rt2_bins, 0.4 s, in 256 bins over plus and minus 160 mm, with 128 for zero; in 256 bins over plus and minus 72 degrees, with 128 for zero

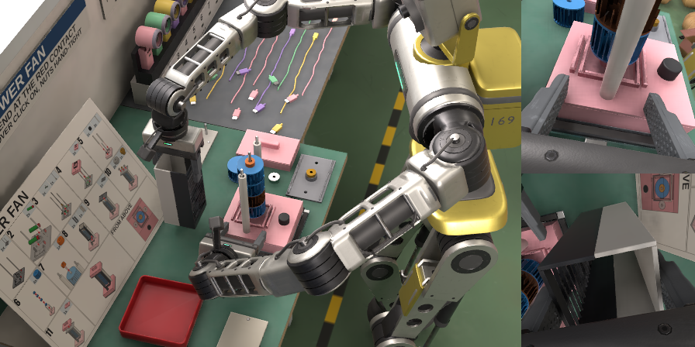R 551 -11 183, 0 0 -100, 93 -37 0, 71. L 427 66 60, -35 -84 -41, -93 38 0, 73. Base. Camera 413 1163 1459, -2 -67 -74, -100 7 -4

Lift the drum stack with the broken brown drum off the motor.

0 128 127 97 128 128 128 96 128 128 128 128 128 128 86 128 128 128
